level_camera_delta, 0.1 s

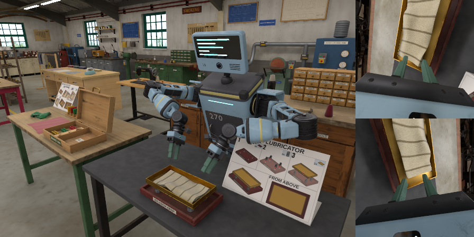R -35 583 1105, -18 82 -55, -55 -55 -63, 40. L 122 582 961, -53 81 -24, 55 55 63, 37. Base. Camera 742, -1 32 95, 100 2 0

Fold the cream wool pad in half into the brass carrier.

R490464509501500500530 L510464491500501499533 B500500500
